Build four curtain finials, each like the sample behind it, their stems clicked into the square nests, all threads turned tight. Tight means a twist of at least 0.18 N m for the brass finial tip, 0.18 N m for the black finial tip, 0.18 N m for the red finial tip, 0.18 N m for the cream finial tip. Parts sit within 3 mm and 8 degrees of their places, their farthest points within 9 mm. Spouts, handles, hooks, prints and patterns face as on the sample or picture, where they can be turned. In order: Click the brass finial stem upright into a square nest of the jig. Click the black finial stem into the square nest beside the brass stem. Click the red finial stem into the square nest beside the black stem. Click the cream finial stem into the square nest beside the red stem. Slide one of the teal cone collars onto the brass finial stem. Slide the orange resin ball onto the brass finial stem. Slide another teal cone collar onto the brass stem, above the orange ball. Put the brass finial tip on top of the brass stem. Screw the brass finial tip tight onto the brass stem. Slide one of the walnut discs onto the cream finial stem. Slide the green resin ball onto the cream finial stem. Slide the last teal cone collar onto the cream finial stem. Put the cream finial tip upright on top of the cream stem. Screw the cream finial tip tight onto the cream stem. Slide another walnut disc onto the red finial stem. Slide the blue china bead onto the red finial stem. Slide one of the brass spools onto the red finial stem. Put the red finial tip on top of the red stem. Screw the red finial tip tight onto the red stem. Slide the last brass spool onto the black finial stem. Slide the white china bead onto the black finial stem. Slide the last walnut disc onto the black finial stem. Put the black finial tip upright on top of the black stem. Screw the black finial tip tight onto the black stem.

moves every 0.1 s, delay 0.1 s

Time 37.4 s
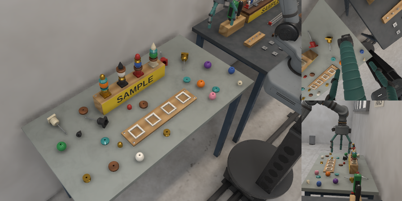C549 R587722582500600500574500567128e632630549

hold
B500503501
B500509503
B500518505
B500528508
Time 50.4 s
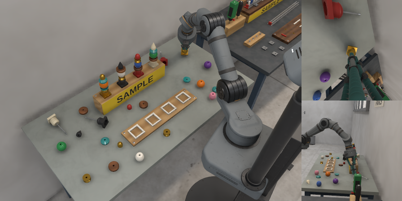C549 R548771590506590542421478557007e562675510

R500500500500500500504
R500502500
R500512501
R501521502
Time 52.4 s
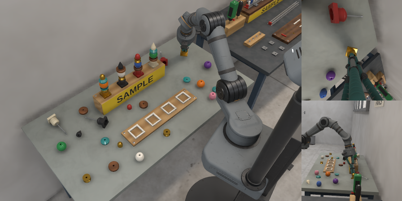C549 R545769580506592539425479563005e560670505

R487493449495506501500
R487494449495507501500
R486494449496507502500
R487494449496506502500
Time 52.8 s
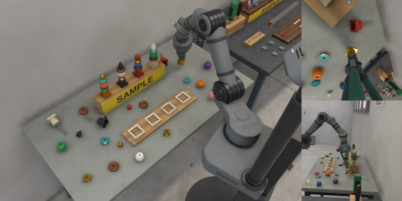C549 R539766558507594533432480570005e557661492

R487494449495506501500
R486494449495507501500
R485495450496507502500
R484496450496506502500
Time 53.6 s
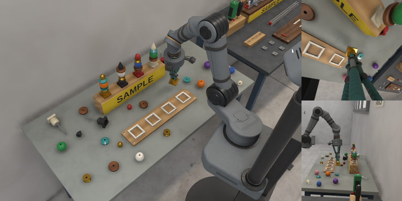C549 R525762515507597521447485584005e552652469

R476500452495506502500
R474501454496506503500
R474502455496506502500
R472503457496506502500
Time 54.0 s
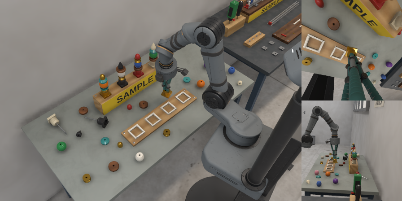C549 R514763495506599515456489589005e547651460

R470504457495507502500
R469505458496506502500
R468506459496506502500
R467506460496506502500
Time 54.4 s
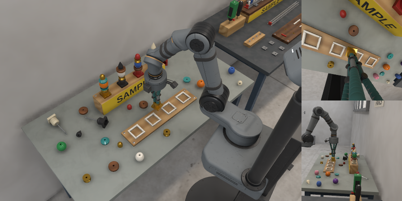C549 R501765476505600509465493593005e538652453

R467506460496506503500
R467506460496506503500
R469505461496506503500
R471505464497506502500
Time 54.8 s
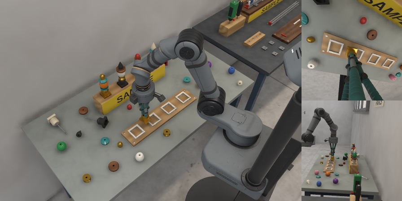C549 R488768461502600504473497596005e530654448

R474505469497504502500
R485502482498502502500
R496500495499501501500
hold
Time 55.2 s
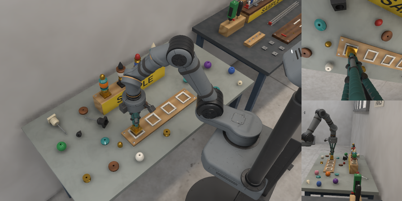C549 R479770450500600500478500598005e523657443

R501499501
hold
hold
hold
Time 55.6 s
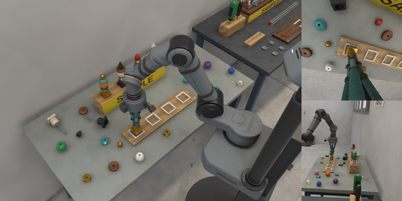C549 R480770450500600500479500598005e523657443

hold
hold
R500500500500501500500
R499502499500502501500
R499504498500503501500
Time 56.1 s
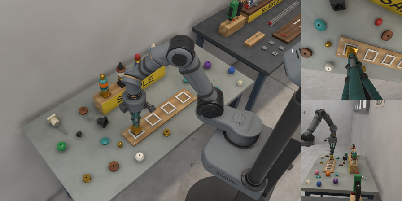C549 R479770450500600500480500598005e522657443

R500505499
R500505499
R500505500
R500505500
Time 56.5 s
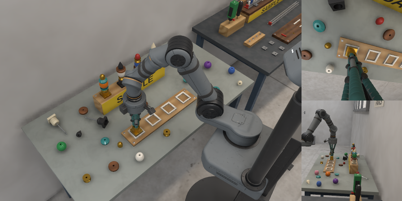C549 R479773449500600500482500598005e521658443

R500505500
R500505500
R500505500
R501507500
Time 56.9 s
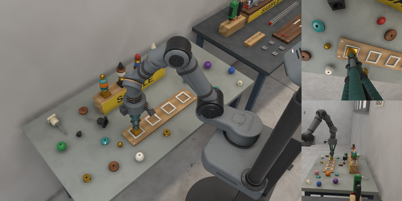C549 R479774449499600500482500598005e520658443

R501509500
R501511500
R500514500
R500515501
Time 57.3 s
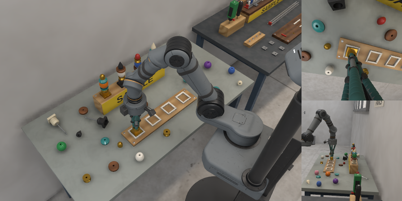C549 R479775449499600500482500598005e519659443

R498501501500500500500
R499501501
R499501501500500500500
hold
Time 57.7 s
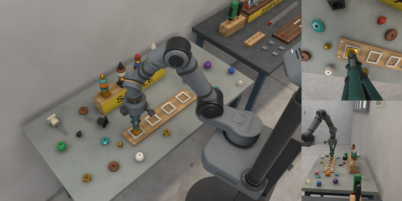C549 R479775449499600500482500598005e520659443

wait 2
R500500501
R500499501
R500498501
hold
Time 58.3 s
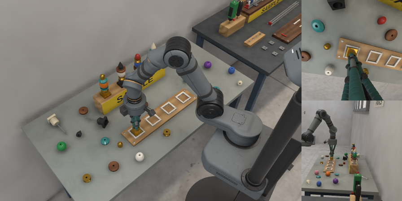C549 R479775449499600500482500598005e520658443

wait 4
R500498501500500499540
R500498501500500499540
R501499500500500500540
R501500499500500500540
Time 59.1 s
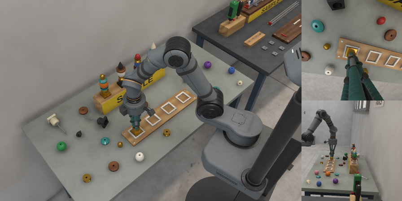C549 R479775449500600500482500598013e520658443

R500501499500500500535
hold
R500500500
hold
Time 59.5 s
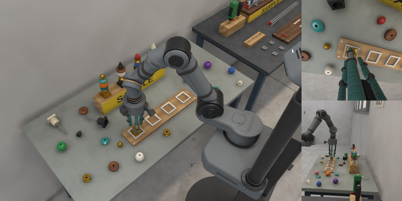C549 R479775449500600500482500598052e520658443

hold
hold
R500491500500500501500
R500475500501501502500
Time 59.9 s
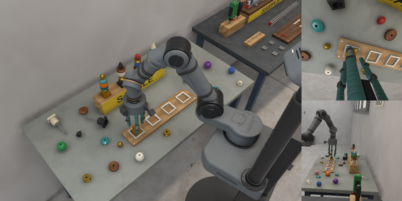C549 R479773449499600500482500598056e521658443

R500460500502501503500
R499450500502501504500
R489460503501502504500
R472483509502502504500
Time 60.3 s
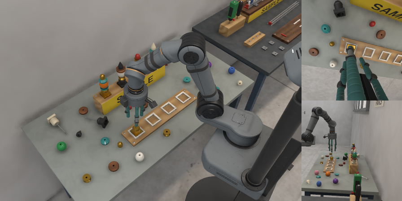C549 R478755450493600503484496599056e533652441

R458505515502501504500
R451518516502501504500
R451523516502502505500
R452524516502502506500
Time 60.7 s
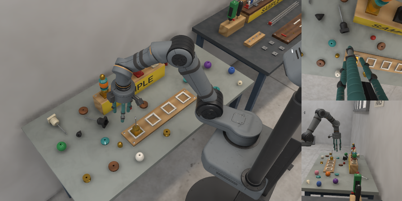C549 R458760456488599506487493599056e518659443

R452524516502502506500
R452525516502501505500
R454524516502501505500
R458521514502501505500
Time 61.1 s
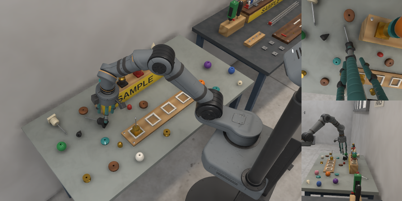C549 R438771463482598508490490599056e503672446

R470515510502501505500
R486507505
hold
hold
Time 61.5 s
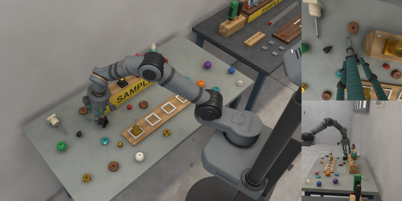C549 R430775465478597510491488599056e498678447

hold
hold
hold
hold
R499510501500499500500
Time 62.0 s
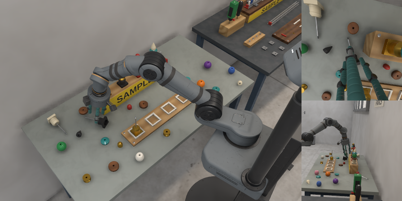C549 R430775465478597510491488599056e498678447

R497519502500498500500
R497523503500498500500
R497521502500498500500
R499513501
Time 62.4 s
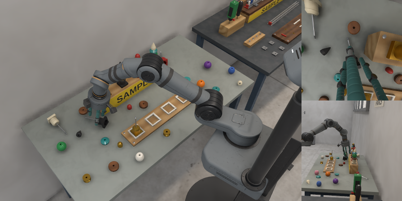C549 R429782466478597509489488599056e495683448

hold
hold
hold
R500501500500500500478
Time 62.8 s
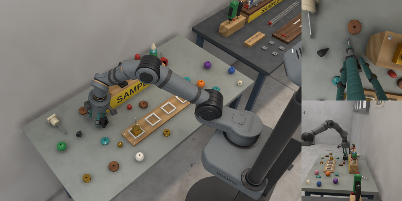C549 R429784466478597509488488599056e495683448

hold
R500501500
hold
hold
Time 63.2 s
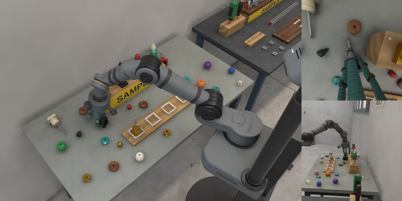C549 R429785466478597509488488599044e495684448

hold
hold
R500498499500501500500
R500490496500506500500
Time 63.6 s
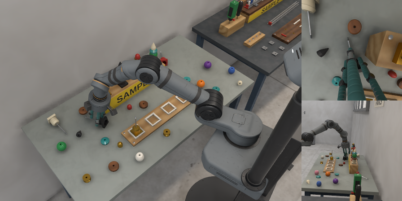C549 R429785466478597509488488599043e495683448

R500481492500512500500
R501481483500516500500
R501484474500518500500
R500487469501518499500
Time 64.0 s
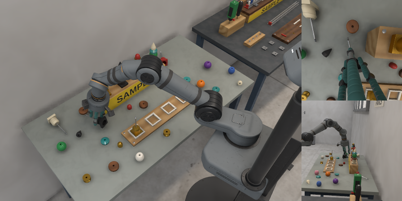C549 R429778461479597513507488599043e496679441

R500489469500517499500
R500491469500517500500
R502493469500518500500
R501495468500518500500
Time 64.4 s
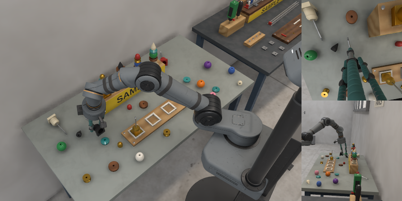C549 R429774447484597518533488594043e494678429

R501498468500517500500
R501502469500517500500
R501504469500518500500
R501506468500518500500
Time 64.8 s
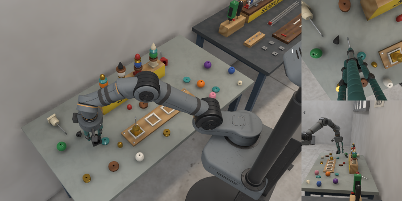C549 R430774434489597522557488581043e492681418

R501508468500517500500
R501509468500517500500
R501510470500517500500
R501514475499516500500
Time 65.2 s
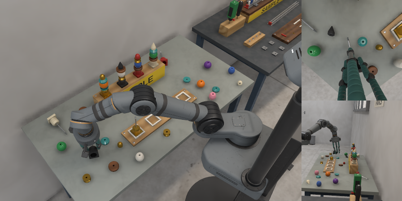C549 R430778420496597524576488563043e488689408

R501516483499514500500
R500513492500509500500
R500508498
R500504499
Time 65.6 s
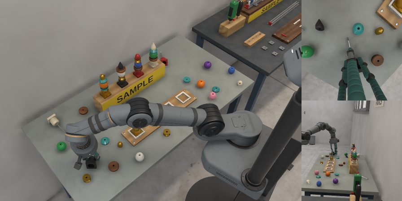C549 R430784413500597525586487549043e486695404

R500502499
hold
hold
R500501500500500500513
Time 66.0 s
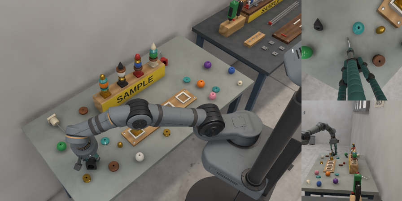C549 R430785413500597524586488549043e486696404

hold
hold
hold
hold
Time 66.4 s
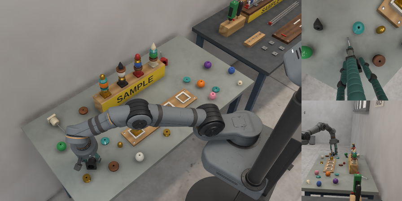C549 R430785413500597524586488549056e486696404

hold
R500491500498500500500
R500475500494500500500
R500470511490500500500
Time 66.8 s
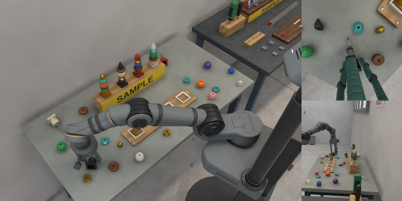C549 R430782413500598522586489550056e486695405

R501481530487500500500
R500495542487500500500
R499505543489500500500
R500507530492500500500
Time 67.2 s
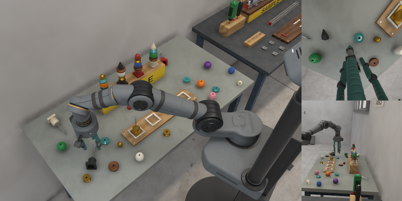C549 R430776428500600503586499551056e488689424

R500504513
hold
hold
hold
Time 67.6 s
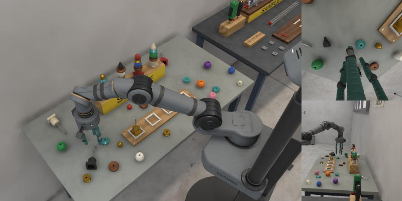C549 R430777432500600500586501551056e487689428

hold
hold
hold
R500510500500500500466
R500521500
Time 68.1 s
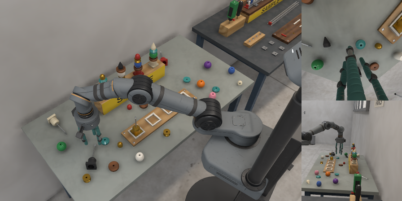C549 R430777432500600500586501551056e487690427

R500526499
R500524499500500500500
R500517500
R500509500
